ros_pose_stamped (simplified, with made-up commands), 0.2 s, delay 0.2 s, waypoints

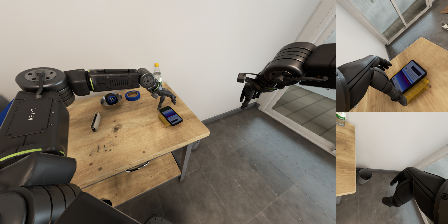R 565 -115 234, 0 1 -100, 100 0 0, 23, tips 13 15 105, 13 63 106, 5 36 63, -8 34 55, -18 33 50. L 581 211 116, 0 0 -100, -77 63 0, 81, tips 13 10 103, 18 -89 104, 3 -89 105, -11 -89 102, -24 -87 86. Camera 133 31 499, 70 27 -67, 36 -93 0
right_pose: {position: {x: 0.5654, y: -0.1151, z: 0.2339}, orientation: {x: -0.707, y: -0.707, z: -0.002, w: 0.002}}
right_gripper: {position: 0.0225}
right_thumb: {thumb_x: 0.0129, thumb_y: 0.0148, thumb_z: 0.1050}
right_index: {index_x: 0.0127, index_y: 0.0634, index_z: 0.1056}
right_middle: {middle_x: 0.0054, middle_y: 0.0364, middle_z: 0.0625}
right_ring: {ring_x: -0.0084, ring_y: 0.0339, ring_z: 0.0553}
right_little: {little_x: -0.0181, little_y: 0.0331, little_z: 0.0496}
left_pose: {position: {x: 0.5808, y: 0.2107, z: 0.1160}, orientation: {x: -0.428, y: 0.904, z: 0.000, w: 0.001}}
left_gripper: {position: 0.0806}
left_thumb: {thumb_x: 0.0130, thumb_y: 0.0100, thumb_z: 0.1033}
left_index: {index_x: 0.0179, index_y: -0.0887, index_z: 0.1044}
left_middle: {middle_x: 0.0031, middle_y: -0.0889, middle_z: 0.1051}
left_ring: {ring_x: -0.0107, ring_y: -0.0893, ring_z: 0.1023}
left_little: {little_x: -0.0237, little_y: -0.0869, little_z: 0.0863}

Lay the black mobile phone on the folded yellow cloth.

right_pose: {position: {x: 0.5656, y: -0.1147, z: 0.2340}, orientation: {x: -0.707, y: -0.707, z: -0.002, w: 0.002}}
right_gripper: {position: 0.0224}
right_index: {index_x: 0.0130, index_y: 0.0641, index_z: 0.1047}
right_middle: {middle_x: 0.0054, middle_y: 0.0370, middle_z: 0.0625}
right_ring: {ring_x: -0.0084, ring_y: 0.0341, ring_z: 0.0543}
right_little: {little_x: -0.0179, little_y: 0.0331, little_z: 0.0498}
left_pose: {position: {x: 0.5481, y: 0.2376, z: 0.1497}, orientation: {x: -0.428, y: 0.904, z: -0.001, w: 0.000}}
left_thumb: {thumb_x: 0.0129, thumb_y: 0.0101, thumb_z: 0.1039}
left_index: {index_x: 0.0185, index_y: -0.0883, index_z: 0.1045}
left_middle: {middle_x: 0.0032, middle_y: -0.0891, middle_z: 0.1051}
left_ring: {ring_x: -0.0099, ring_y: -0.0894, ring_z: 0.1024}
left_little: {little_x: -0.0236, little_y: -0.0872, little_z: 0.0865}
